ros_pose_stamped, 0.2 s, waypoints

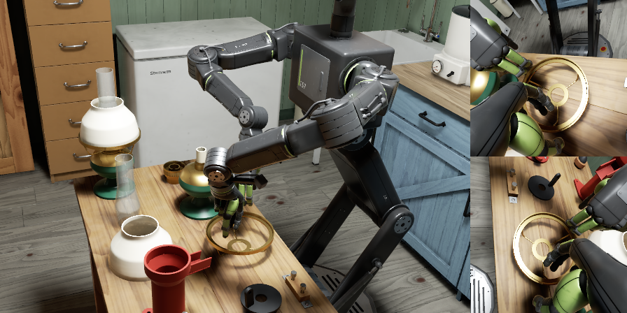R 324 102 123, -19 -18 -97, 63 73 -26, 47, tips 15 16 124, 23 78 125, 6 78 125, -10 40 66, -21 39 60. L 441 231 119, 17 19 -97, 64 73 25, 44, tips 15 -18 125, 24 -76 125, 7 -77 126, -10 -40 66, -22 -39 60. Base. Camera 879 1259 939, -35 -81 -48, -92 38 4
right_pose: {position: {x: 0.3245, y: 0.1021, z: 0.1229}, orientation: {x: -0.347, y: -0.929, z: 0.120, w: 0.055}}
right_gripper: {position: 0.0474}
right_thumb: {thumb_x: 0.0148, thumb_y: 0.0156, thumb_z: 0.1243}
right_index: {index_x: 0.0234, index_y: 0.0780, index_z: 0.1251}
right_middle: {middle_x: 0.0065, middle_y: 0.0779, middle_z: 0.1253}
right_ring: {ring_x: -0.0098, ring_y: 0.0399, ring_z: 0.0658}
right_little: {little_x: -0.0215, little_y: 0.0388, little_z: 0.0598}
left_pose: {position: {x: 0.4410, y: 0.2306, z: 0.1188}, orientation: {x: 0.349, y: 0.928, z: 0.118, w: 0.045}}
left_gripper: {position: 0.0439}
left_thumb: {thumb_x: 0.0153, thumb_y: -0.0176, thumb_z: 0.1247}
left_index: {index_x: 0.0236, index_y: -0.0764, index_z: 0.1252}
left_middle: {middle_x: 0.0068, middle_y: -0.0765, middle_z: 0.1257}
left_ring: {ring_x: -0.0097, ring_y: -0.0402, ring_z: 0.0662}
left_little: {little_x: -0.0216, little_y: -0.0394, little_z: 0.0598}
base: {forward: 0.0000, left: 0.0000, turn_left: 0.000}

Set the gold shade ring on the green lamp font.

right_pose: {position: {x: 0.3272, y: 0.1013, z: 0.1218}, orientation: {x: -0.347, y: -0.928, z: 0.120, w: 0.056}}
right_gripper: {position: 0.0471}
right_thumb: {thumb_x: 0.0148, thumb_y: 0.0157, thumb_z: 0.1243}
right_index: {index_x: 0.0233, index_y: 0.0779, index_z: 0.1251}
right_middle: {middle_x: 0.0065, middle_y: 0.0772, middle_z: 0.1252}
right_ring: {ring_x: -0.0098, ring_y: 0.0402, ring_z: 0.0656}
right_little: {little_x: -0.0217, little_y: 0.0388, little_z: 0.0595}
left_pose: {position: {x: 0.4434, y: 0.2296, z: 0.1177}, orientation: {x: 0.350, y: 0.928, z: 0.118, w: 0.044}}
left_gripper: {position: 0.0442}
left_thumb: {thumb_x: 0.0154, thumb_y: -0.0177, thumb_z: 0.1247}
left_middle: {middle_x: 0.0067, middle_y: -0.0765, middle_z: 0.1257}
left_little: {little_x: -0.0212, little_y: -0.0396, little_z: 0.0593}
